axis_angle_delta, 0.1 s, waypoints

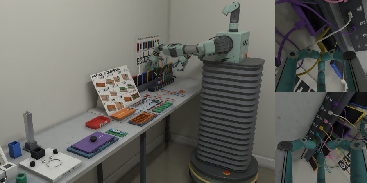R 535 -133 175, 67 1 -74, 74 1 67, 31, tips 0 -23 132, 20 12 133, -20 12 132. L 731 -1 170, 42 -2 -91, -91 -1 -42, 6, tips 0 8 129, 12 -6 133, -11 -6 133. Base. Camera -487 2041 679, 53 -80 -29, -84 -55 0

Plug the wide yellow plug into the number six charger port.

right position: 0.1 -0.1 0.0; rotation: 0.39 0.92 -0.07 0.5; gripper: 3.1; thumb: 0.0 0.1 0.0; index: 0.0 0.0 0.0; middle: 0.0 0.0 0.0
left position: -0.1 0.0 -1.4; rotation: 0.20 0.96 0.21 0.4; gripper: 0.8; thumb: 0.0 -1.3 -1.0; index: -2.5 1.3 -2.4; middle: 2.5 1.4 -2.4
base: 0.0 0.0 0.0
